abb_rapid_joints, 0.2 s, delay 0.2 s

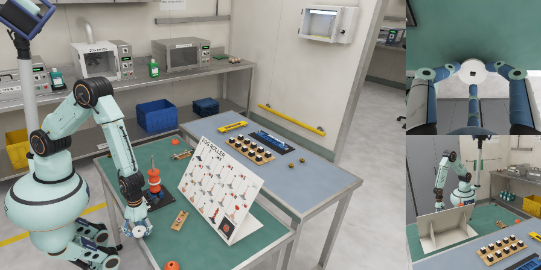R joints 61 37 118 20 22 40, 175 -387 20, 0 -1 -100, -50 -87 1, 53, tips 0 -36 146, 30 17 146, -29 16 146. Torso joints 262. Base. Camera -50 -1179 902, 49 72 -48, 83 -56 1
MoveAbsJ [61.3,37.5,117.6,20.0,21.7,40.0], vmax, fine, tool0;
g_MoveTo 52.7;
Set_thumb [0.0,-35.8,146.2];
Set_index [29.7,16.9,146.0];
Set_middle [-28.8,16.5,146.3];
Set_torso [262.0];
Set_base [0.0,0.0,0.0];

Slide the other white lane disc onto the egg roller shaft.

MoveAbsJ [59.6,27.1,119.4,15.2,30.0,58.3], vmax, fine, tool0;
g_MoveTo 37.8;
Set_thumb [0.0,-29.7,144.8];
Set_index [20.7,12.3,143.4];
Set_middle [-19.8,11.1,143.7];
